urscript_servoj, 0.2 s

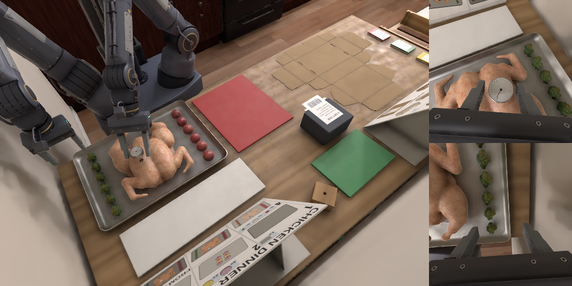R joints -17 -8 -29 119 -26 65 -2, 301 -338 139, 0 0 -100, 0 -100 0, 76. L joints -84 48 -40 104 10 19 15, 406 -167 113, 50 -28 -82, -49 -87 0, 53. Torso joints 492. Base. Camera 904 -173 742, -50 28 -82, 56 82 -7
servoj([-0.2888, -0.1339, -0.5047, 2.0821, -0.4467, 1.1388, -0.0299]) # right
rq_move(78) # right
servoj([-1.4598, 0.8447, -0.7068, 1.8145, 0.1747, 0.3396, 0.2533]) # left
rq_move(131) # left
set_torso([0.492])
set_base([0.000, 0.000, 0.0000])

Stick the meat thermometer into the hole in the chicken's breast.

servoj([-0.2907, -0.1397, -0.4983, 2.0889, -0.4559, 1.1363, -0.0176]) # right
rq_move(0) # right
servoj([-1.4858, 0.8058, -0.7259, 1.8243, 0.1640, 0.3824, 0.2574]) # left
rq_move(38) # left
set_base([0.000, 0.000, -0.0001])
